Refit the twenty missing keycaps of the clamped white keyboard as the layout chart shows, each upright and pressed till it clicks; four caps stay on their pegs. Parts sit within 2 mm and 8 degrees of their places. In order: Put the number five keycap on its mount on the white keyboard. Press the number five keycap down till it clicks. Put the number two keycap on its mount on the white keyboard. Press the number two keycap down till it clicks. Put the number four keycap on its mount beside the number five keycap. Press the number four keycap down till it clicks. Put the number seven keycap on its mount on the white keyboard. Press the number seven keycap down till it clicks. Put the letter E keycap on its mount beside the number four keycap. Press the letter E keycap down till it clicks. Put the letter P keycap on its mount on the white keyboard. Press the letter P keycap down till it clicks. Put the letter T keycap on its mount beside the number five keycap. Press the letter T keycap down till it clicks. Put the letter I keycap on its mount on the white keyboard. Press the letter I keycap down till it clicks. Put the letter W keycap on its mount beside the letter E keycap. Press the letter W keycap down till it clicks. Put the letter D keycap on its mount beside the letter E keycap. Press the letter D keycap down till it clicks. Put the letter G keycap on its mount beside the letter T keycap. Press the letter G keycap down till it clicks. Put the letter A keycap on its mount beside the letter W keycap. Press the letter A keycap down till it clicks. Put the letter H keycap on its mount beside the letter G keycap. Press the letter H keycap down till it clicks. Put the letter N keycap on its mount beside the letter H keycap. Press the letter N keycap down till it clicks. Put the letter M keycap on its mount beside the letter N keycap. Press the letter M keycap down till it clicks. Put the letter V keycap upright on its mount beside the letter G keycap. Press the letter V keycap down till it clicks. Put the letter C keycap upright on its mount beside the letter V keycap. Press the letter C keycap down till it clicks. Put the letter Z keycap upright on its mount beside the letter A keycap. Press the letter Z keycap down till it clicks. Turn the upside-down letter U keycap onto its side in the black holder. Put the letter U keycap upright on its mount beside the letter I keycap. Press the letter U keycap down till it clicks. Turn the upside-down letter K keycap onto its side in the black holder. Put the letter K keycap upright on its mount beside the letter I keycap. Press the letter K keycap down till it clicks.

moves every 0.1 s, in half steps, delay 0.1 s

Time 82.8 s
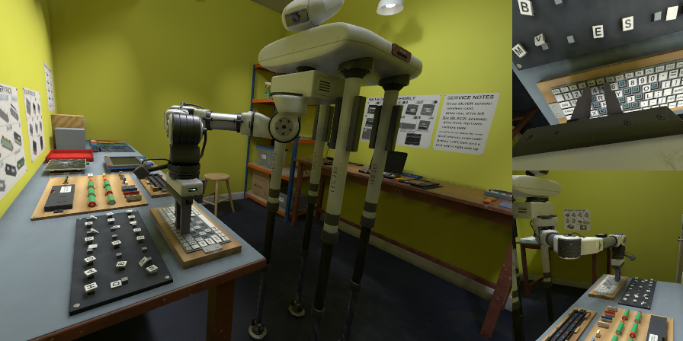C512 R461562377499600501440498580024e433497462

R498526505
R500524500
hold
hold
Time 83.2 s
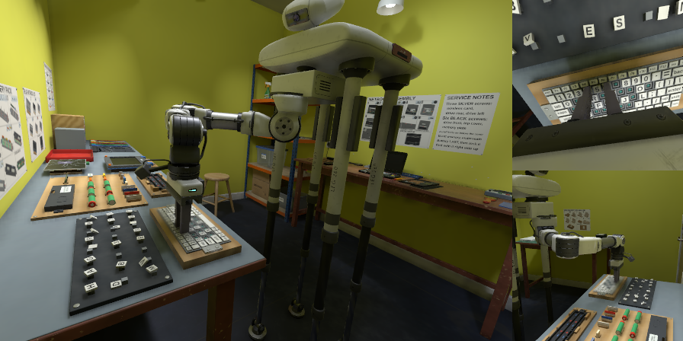C512 R460563379498600503440497580023e433497463

R500504500
R496490501
R475480503
R448476509498498501500e504494526
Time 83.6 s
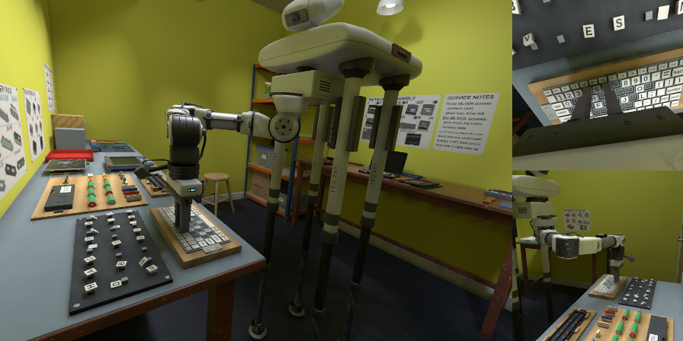C512 R460562379498600503440496580024e433497464

R415480513497496499500e505500537
R395486516
R383492518497498499500
R383498518497496499500
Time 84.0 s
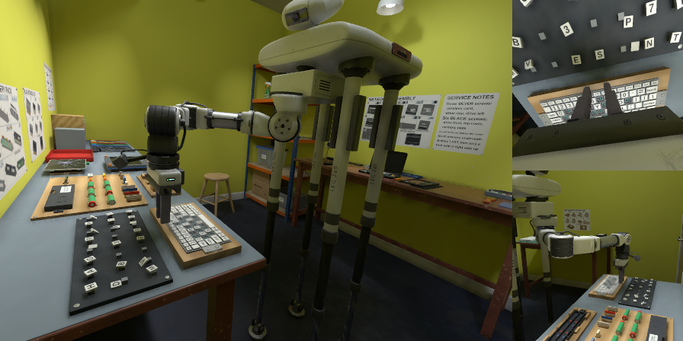C512 R445558381499600502439498579024e434496470

R383504518497496499500
R387512517497496499500
R408520516
R435524509498498501500
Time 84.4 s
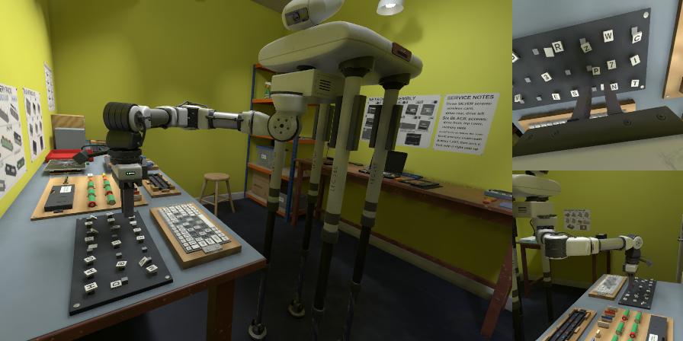C512 R422559385500600500437500578024e434497474

R467526504
R487524500
R499514498500500500500
hold
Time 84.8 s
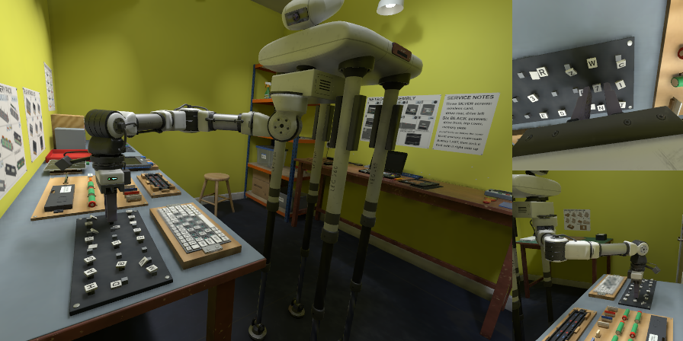C512 R413564386500600500436500577024e434499474

hold
R500500500
hold
hold
R500500500500500500487
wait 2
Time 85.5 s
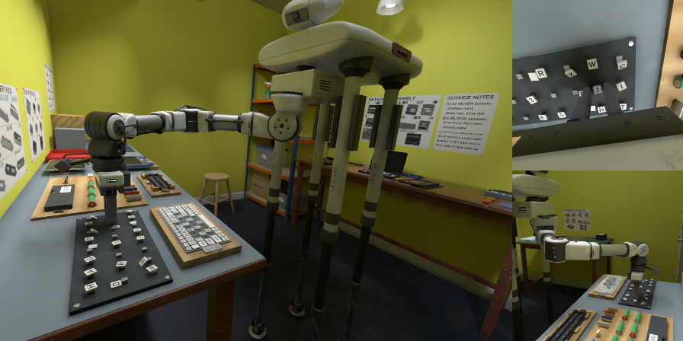C512 R413564386501600500436501577024e434499474

hold
R500496500500500500495
R500488500
R513480500
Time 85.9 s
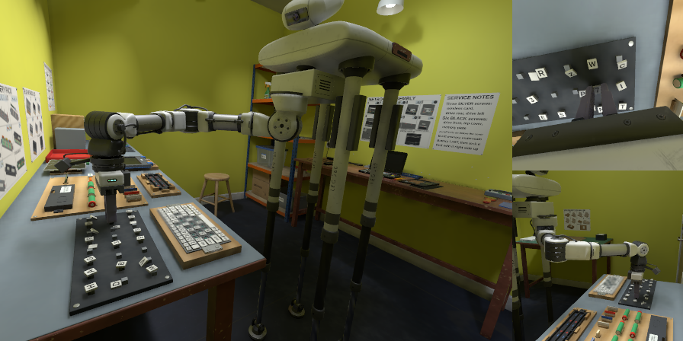C512 R413564386501600500436501577014e434499474

R534474500
R560476501500502500500
R584480501500504500500e503498514
R601488500
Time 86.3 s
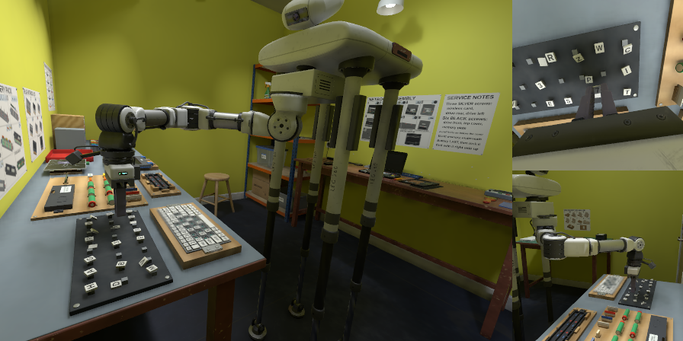C512 R421559386500600500437501578014e435497475

R606494498500504500500
R606500498
R604508499501504497500
R592514500
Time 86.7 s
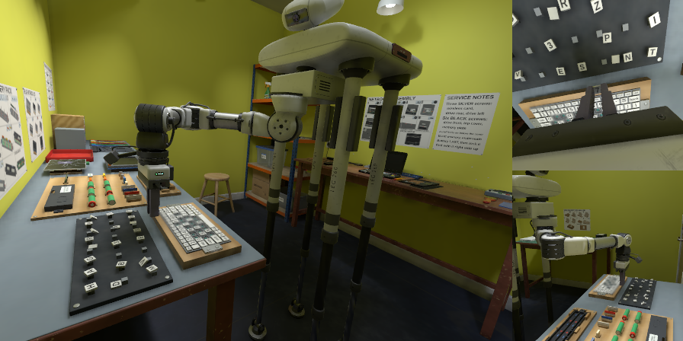C512 R442558386500600500439500579014e435497477

R572518498499502498500
R544520498500502500500
R519520499
R504516500
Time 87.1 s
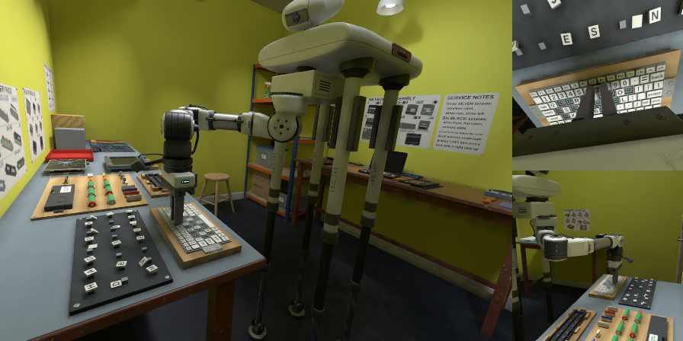C512 R455561386500600500440500580014e435498475

R500508500
hold
hold
R500504500500500500510
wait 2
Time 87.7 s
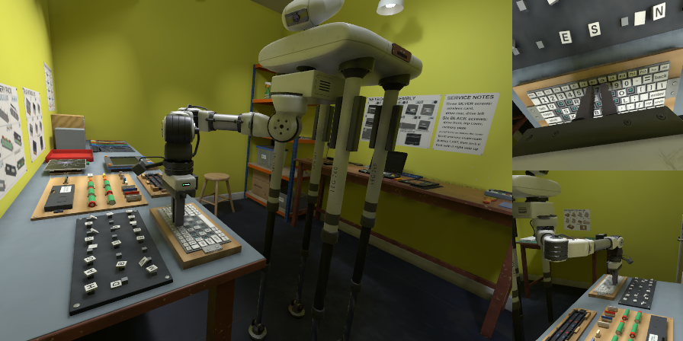C512 R455562386500600500440500580014e434499475

hold
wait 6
R497498503
R493492509503500503500
R487492516506500504500
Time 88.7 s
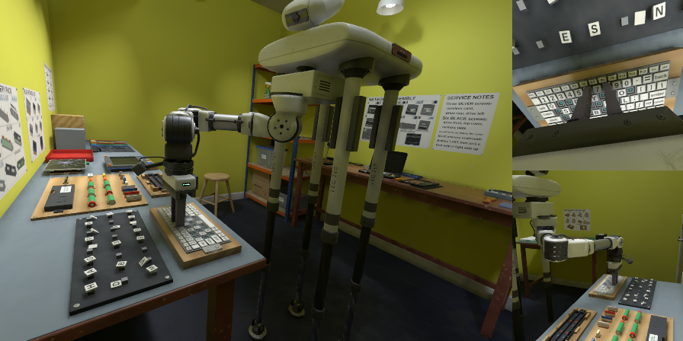C512 R455562386501600500440501580024e435499475

R484498521506500504500
R489514515
R494526507
R498524501
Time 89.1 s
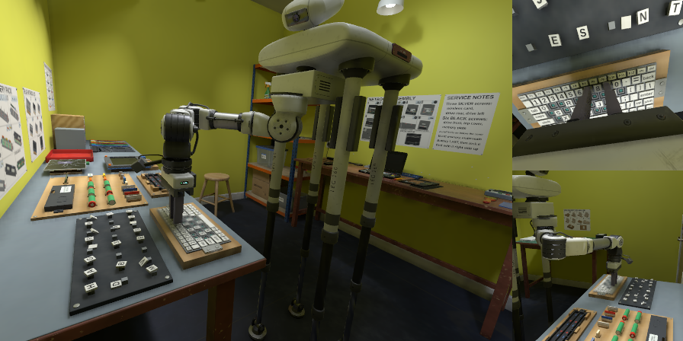C512 R453562390498600503441497580024e435497476

hold
hold
R500504500
R497490499
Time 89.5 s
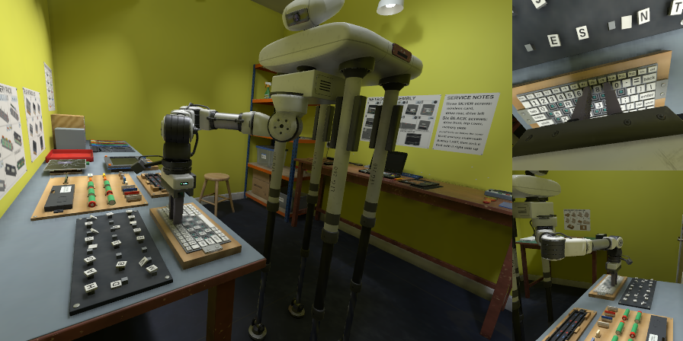C512 R453563390499600502440498580024e435497477

R490480485503502501500
R482476468500506500500
R474480448497510499500
R466486434497510499500e490508444
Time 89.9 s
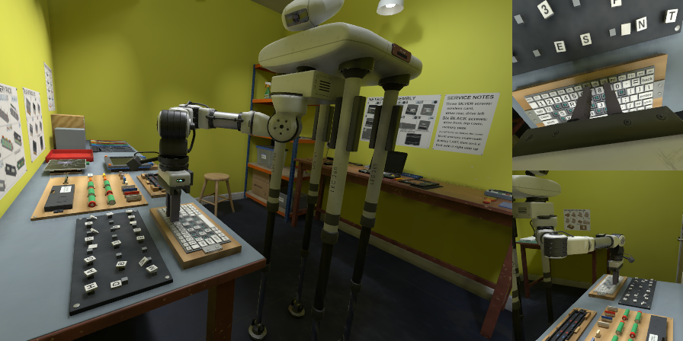C512 R451560387499600503442497581024e434495474

R462498427497510499500e491514441
R463510431497510497500e493514443
R468520444496510500500
R478524459497508499500
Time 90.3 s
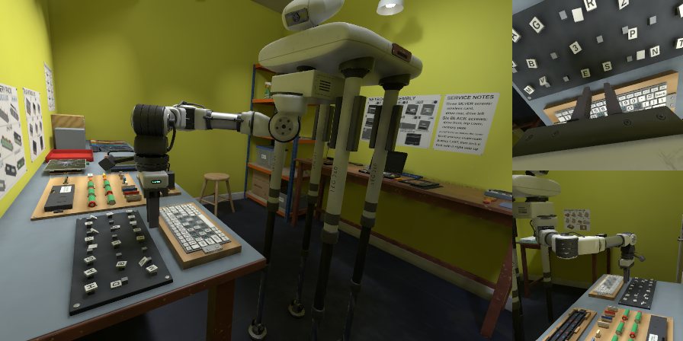C512 R444559373500600501448499585024e433497463

R488526479
R495524493
hold
R501504502498500501500
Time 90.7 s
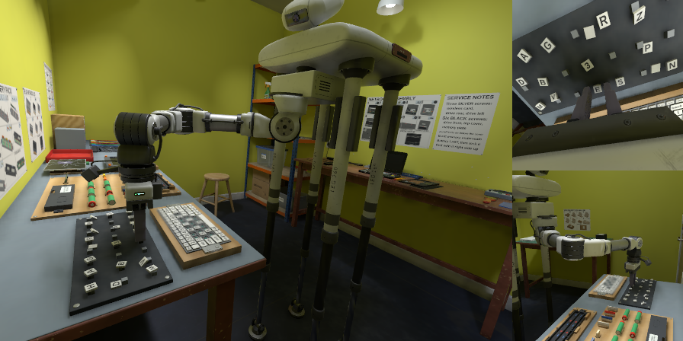C512 R441564368501600500451500587024e432500458

R500500500
hold
hold
R500500500500500500487
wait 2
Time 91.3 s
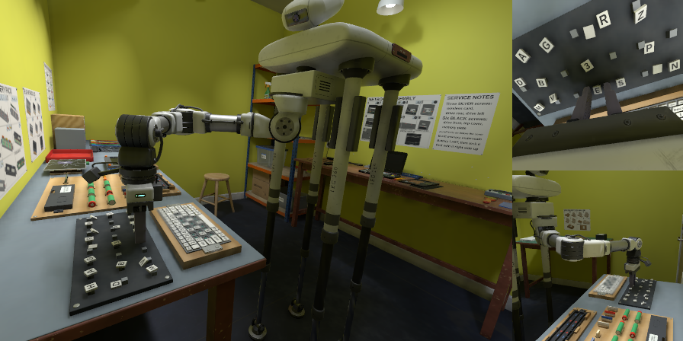C512 R441564368501600499451501587024e432500458

hold
hold
hold
R500496500500500500496
R500486500500500500505
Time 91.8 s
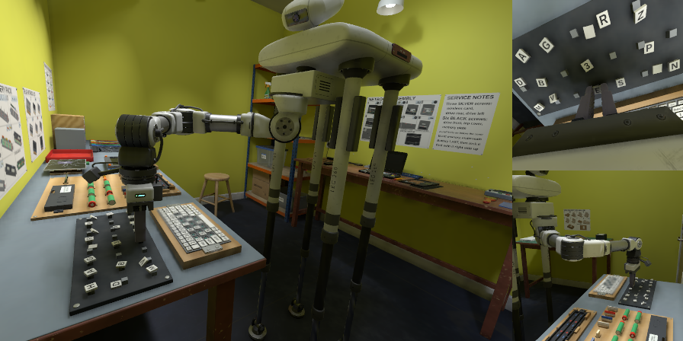C512 R441564368501600500451501587014e432500458

R510478503500498500500
R529474508500496500500
R553476516500492500500
R573480524500490500500
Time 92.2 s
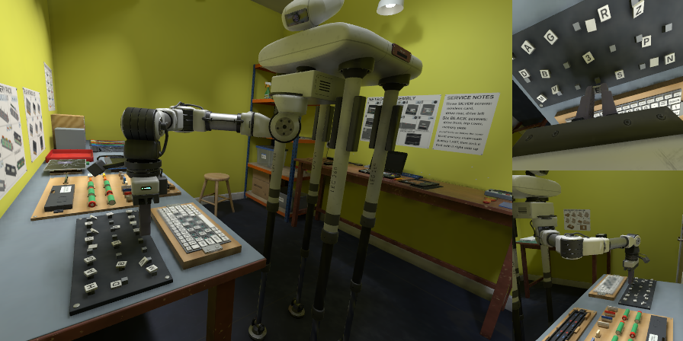C512 R444560369501600499449501586014e432498459

R586490525500490500500
R591502526502490499500
R579512523502490499500
R561518520500492500500
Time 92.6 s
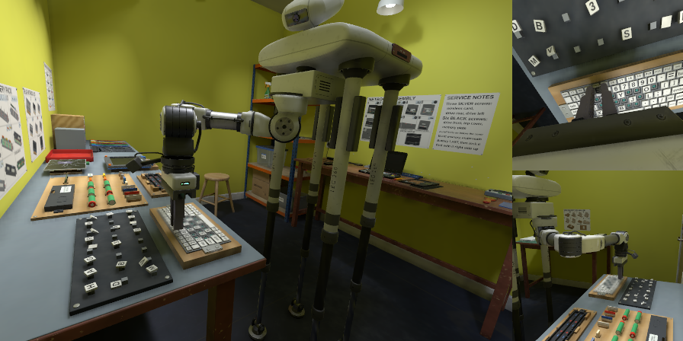C512 R461559374500600500443500582014e433496460

R539520513499494498500e501518497
R519520506
R504516500
hold
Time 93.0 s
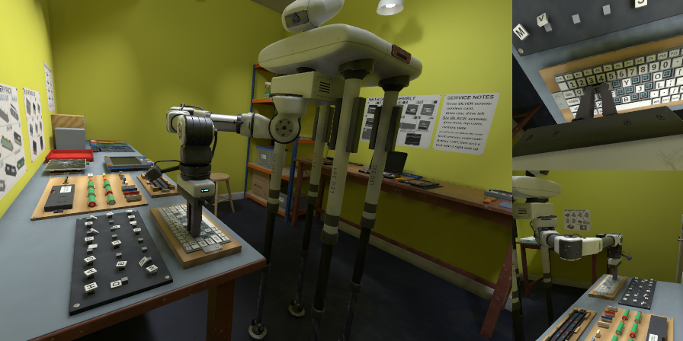C512 R468562376501600500441501580014e433499460

hold
hold
R500504500500500500510
hold
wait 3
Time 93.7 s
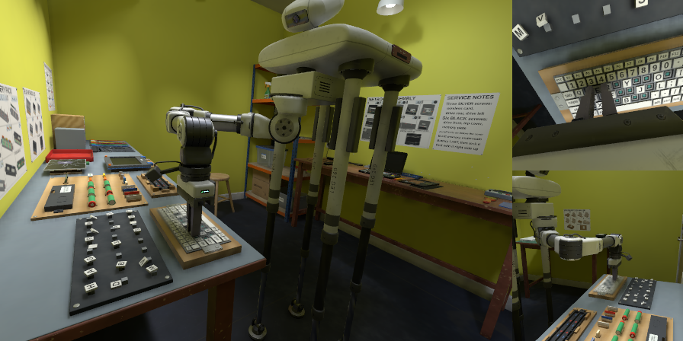C512 R468562376501600500441501580014e433499460

hold
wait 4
R495498504503500501500
R491492510503500503500
R487492516504500505500
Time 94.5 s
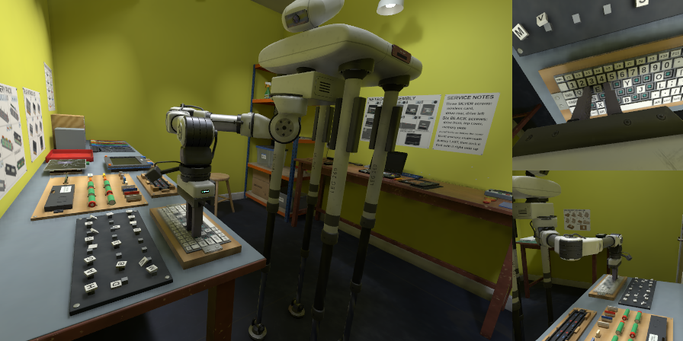C512 R468562377501600500441500580024e433499460

R486498520506500504500
R489514515
R494526507
R499524503
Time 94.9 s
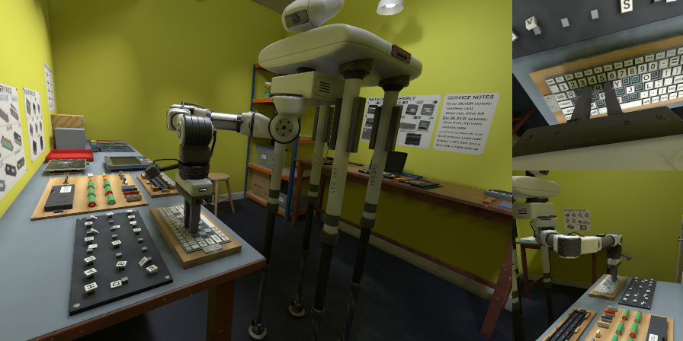C512 R466562380498600503440496580024e433497462

hold
hold
R498504501
R496490501503502501500
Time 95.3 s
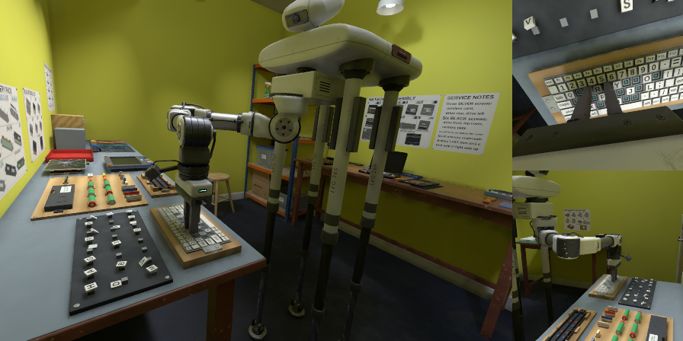C512 R466563380498600502440498580024e433498462

R485480501503518501500
R471476502501536502500
R452480503498552501500
R439486504496560501500e504498526
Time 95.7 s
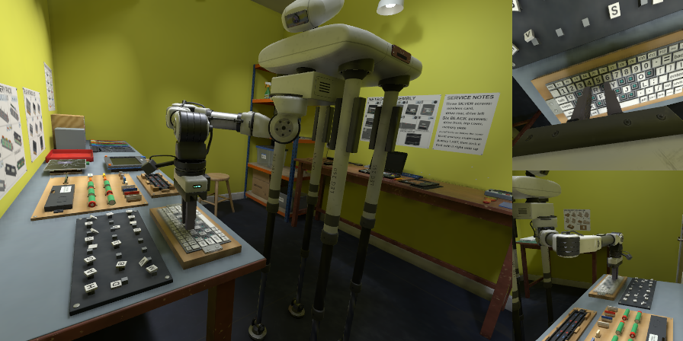C512 R463559380498600503450496587024e433496463

R433492504496564501500e504502526
R433496504498564501500e502508523
R434500506498564501500e503506518
R436500505498566501500
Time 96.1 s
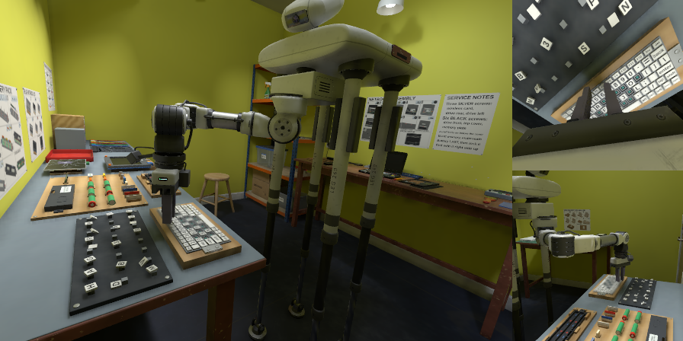C512 R450558381499600502491498600024e433496468

R435502503498566501500
R433500504498564501500
R433500504498564501500
R433500504498564501500
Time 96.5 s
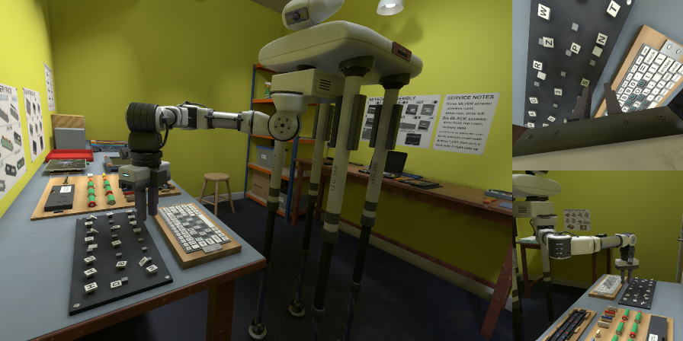C512 R437558381500600501536499593024e434496471

R433506504498564501500
R436512505498562501500
R448518505498554501500
R465520503498544501500
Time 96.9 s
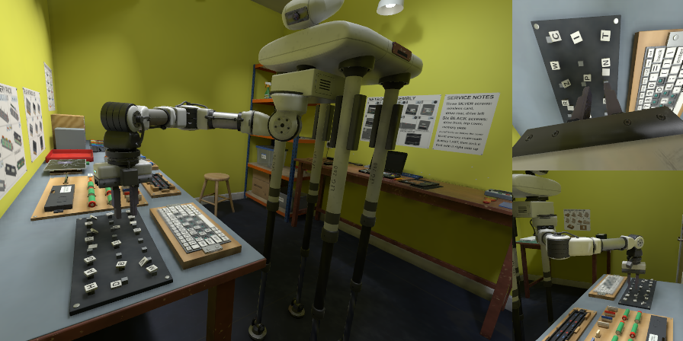C512 R423559382500600500573499568024e434497472

R481514501498526501500
hold
R500500500500500500500
hold
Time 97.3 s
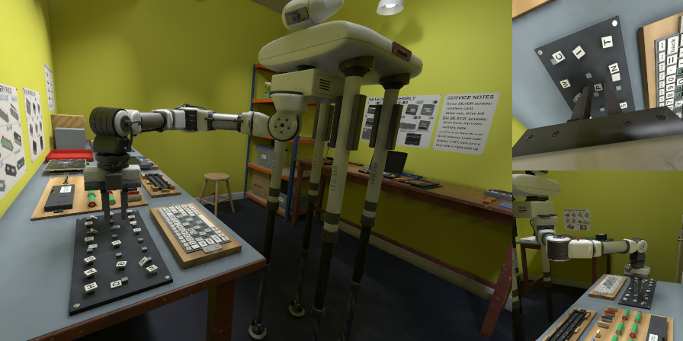C512 R418561382500600499586500552024e434498472

R500500500
hold
hold
R500514500
R502526499
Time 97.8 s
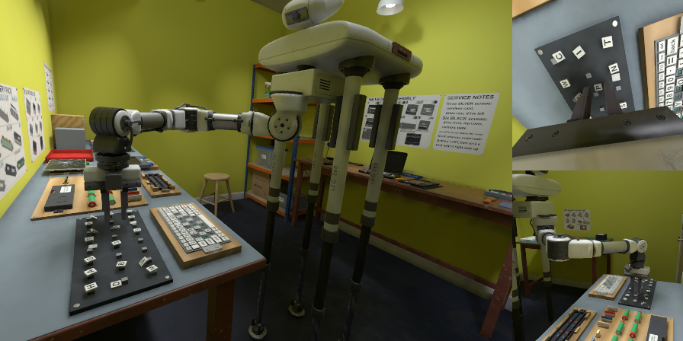C512 R418561382501600500585500552024e434498472

R502528499
R500518500
hold
R500504500
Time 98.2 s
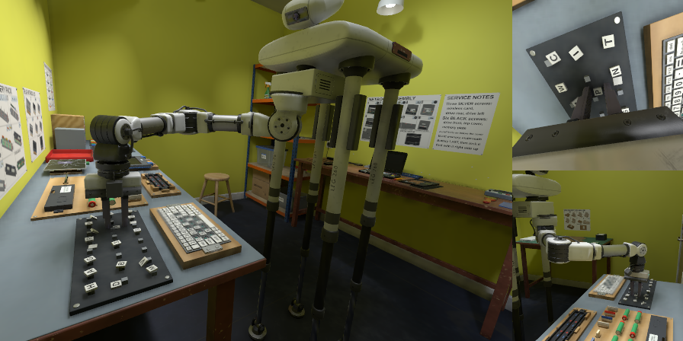C512 R419566382501600500585500552024e434500472

hold
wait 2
R500498500500500500487
hold
R500500500
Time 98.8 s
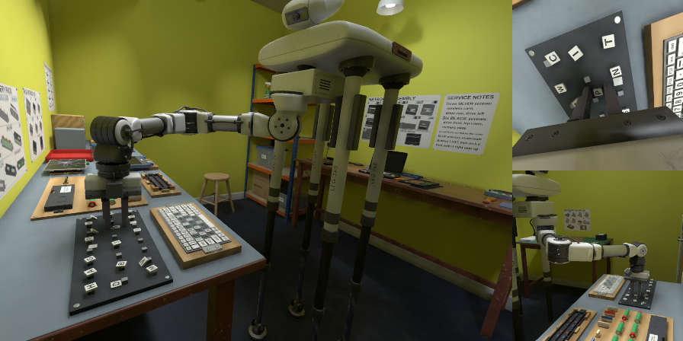C512 R419566382501600500585500552024e434501471

hold
hold
hold
R500490500
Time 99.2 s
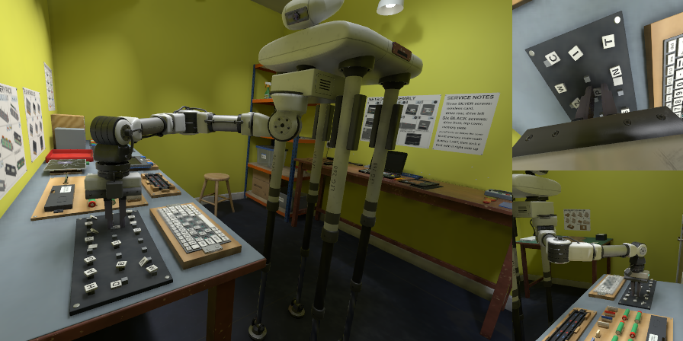C512 R419566382501600500585500552014e434501471

R500474500500500500496
R511464507500500500505
R533468520500498500500
R559474538500494500500
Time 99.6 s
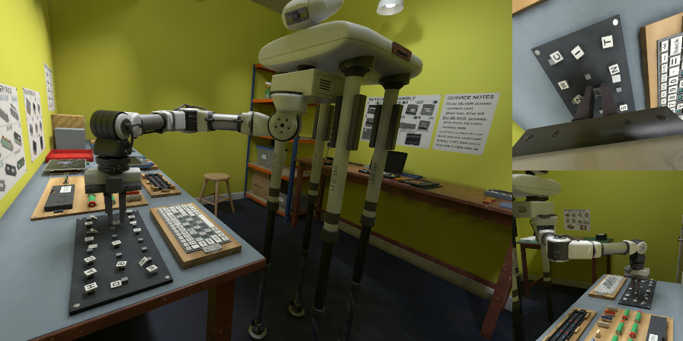C512 R419562382500600500585500552014e434499472

R584480552500492500500
R597488559502492499500
R603502564502492499500
R592512557501494497500e519510555
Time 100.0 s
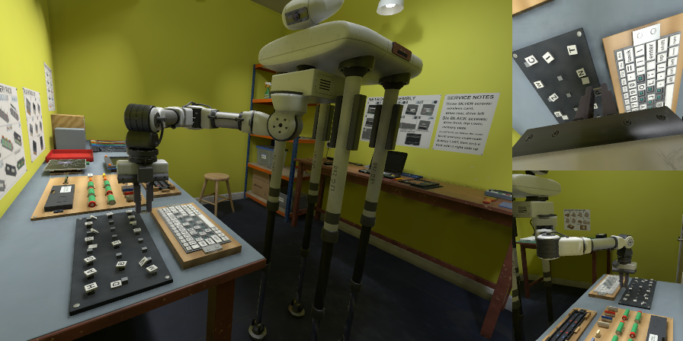C512 R434558392500600499583501556014e437496483

R570518544499494498500
R544520526
R519520512
R505516502
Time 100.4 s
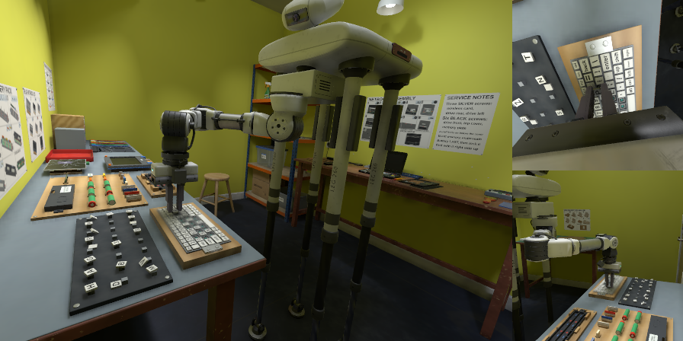C512 R449561401500600499580500559014e440497492

hold
hold
R500502500500500500510
hold
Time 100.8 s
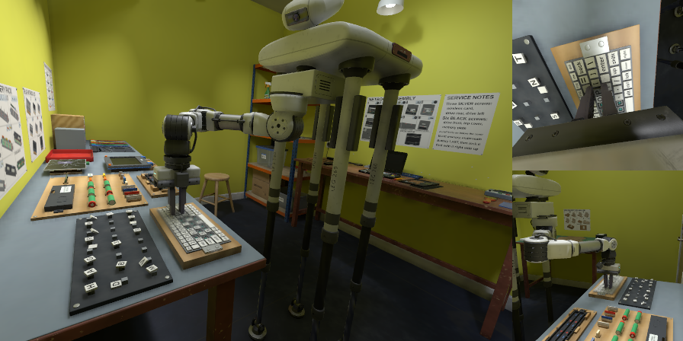C512 R449562401501600499580500559014e440498492

hold
hold
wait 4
R505496502502500499500
R512492504503500497500
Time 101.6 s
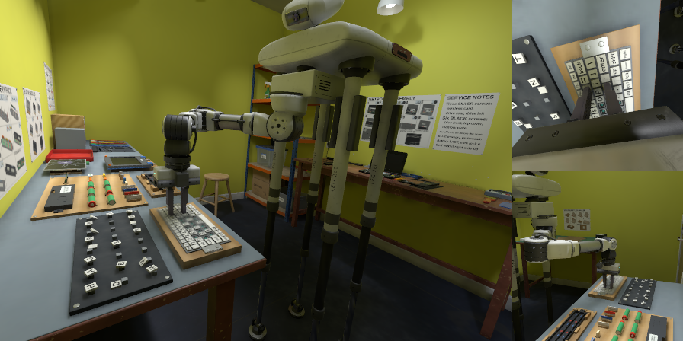C512 R449562401501600500580500559024e440498492

R520492507504500494500
R522498509504500494500
R517514506
R508526503
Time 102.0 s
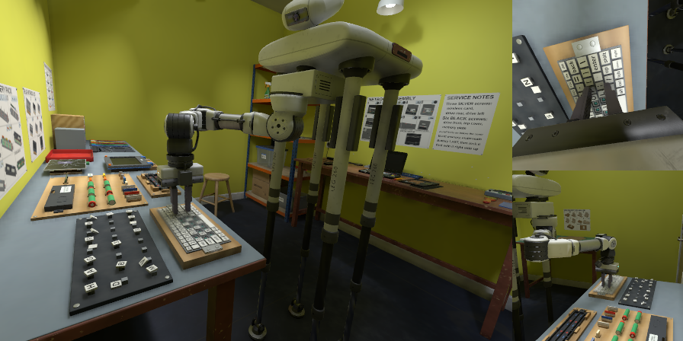C512 R453561403504600502580496559024e440497492

R503522501
hold
R503520501
hold
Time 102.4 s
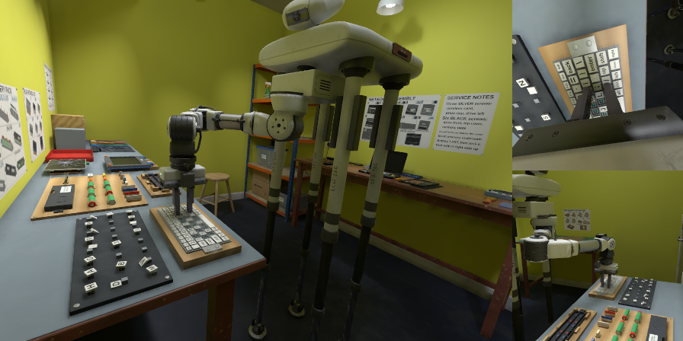C512 R453562403503600502580497559024e440498492

hold
R503504501
R500488500502496495500
R489480500501482497500
R472476500499464498500
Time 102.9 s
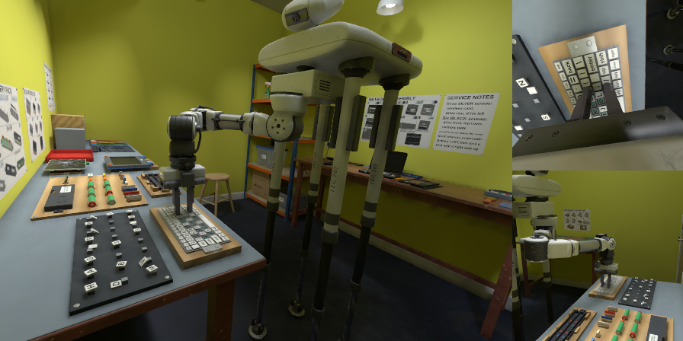C512 R454562403504600502580496560024e440498492

R455480500497448499500
R444486498497440499500e501500502
R439492497498436501500
R439496497498434501500
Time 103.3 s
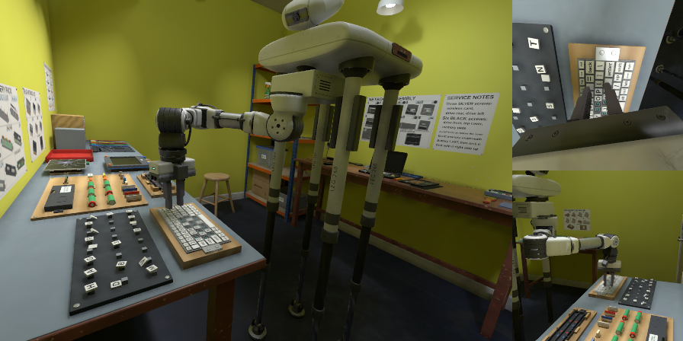C512 R446558403504600502557496582024e440496492

R437500498496434501500
R437500496496434501500
R437500496496434501500
R437500496498434501500
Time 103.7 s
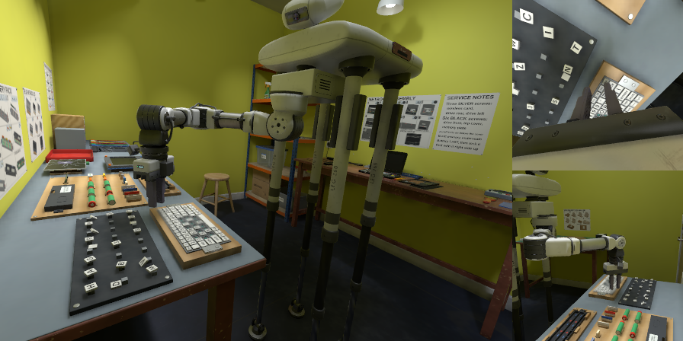C512 R433558402503600501515499599024e440496492

R437506498499434503500
R440514499499436503500
R452520499499444503500
R465524498498456501500
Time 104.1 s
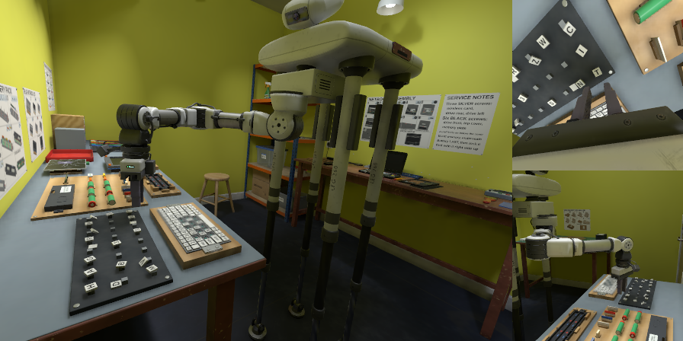C512 R421559401501600500470500595024e439496490

R482526498498474501500
R494524500
R500514500
Re501506502
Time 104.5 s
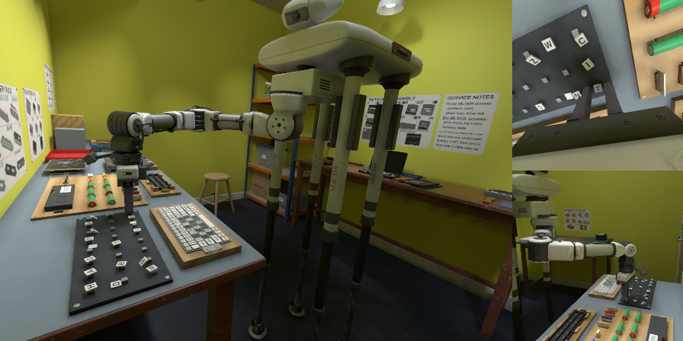C512 R416564401501600499451501587024e439499489

hold
hold
hold
hold
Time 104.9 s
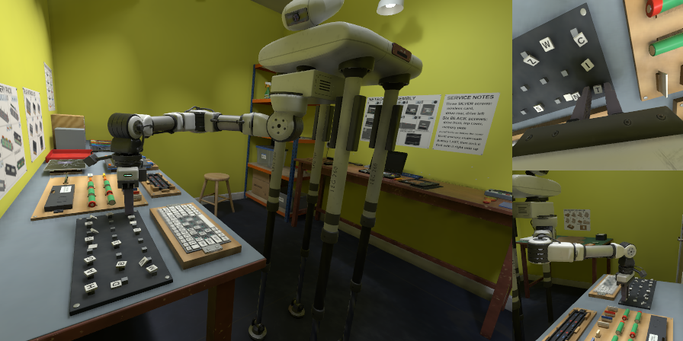C512 R416564401501600499451501587024e439499489

R500502500
R500502500500500500486
R500502500
hold
hold
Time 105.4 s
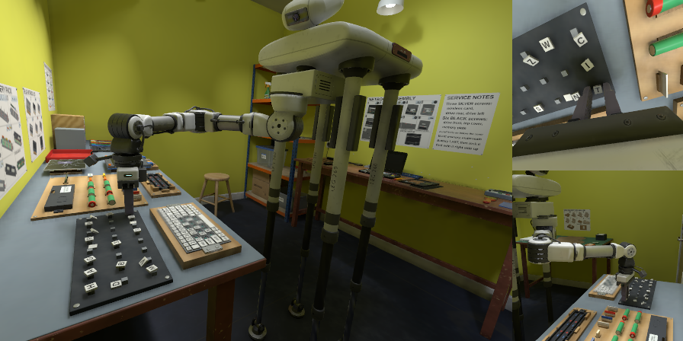C512 R416564401501600499451501587014e439499489

R500498500
R500490500500500500496
R504482499500500500505
R519476493500498500500
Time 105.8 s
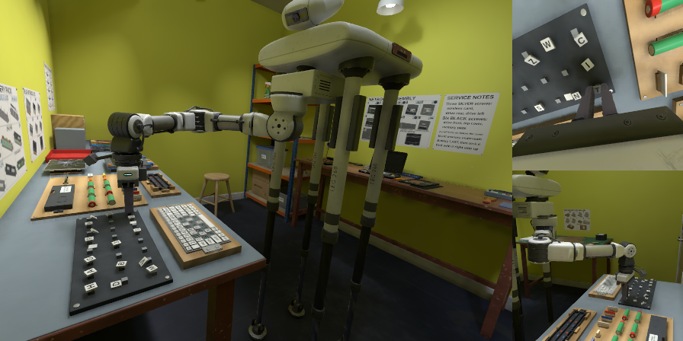C512 R416563401501600499451501587014e439499489

R540474483500496500500
R567476473500494500500
R583482466502494499500
R591490464502494499500e489500472
